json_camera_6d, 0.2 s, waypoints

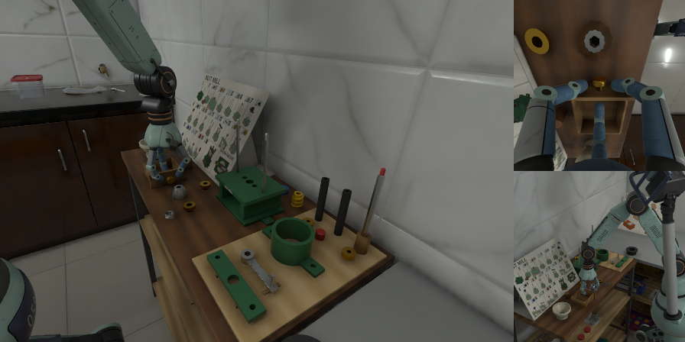R -254 5 749, -4 89 46, -100 0 -7, 41, tips 0 -28 146, 25 14 146, -24 14 146. Base. Camera 394, 4 -89 -45
{"arm": {"position": [-0.254, 0.005, 0.749], "rotation": [0.065, 0.456, -0.887, -0.997, -0.002, -0.075], "gripper": 0.041, "thumb": [0.000, -0.028, 0.146], "index": [0.025, 0.014, 0.146], "middle": [-0.024, 0.014, 0.146]}, "base": [0.000, 0.000, 0.000]}

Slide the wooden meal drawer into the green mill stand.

{"arm": {"position": [-0.254, 0.012, 0.752], "rotation": [0.064, 0.458, -0.887, -0.997, -0.002, -0.074], "gripper": 0.033, "thumb": [0.000, -0.024, 0.146], "index": [0.022, 0.012, 0.146], "middle": [-0.020, 0.012, 0.146]}, "base": [0.000, 0.000, 0.000]}
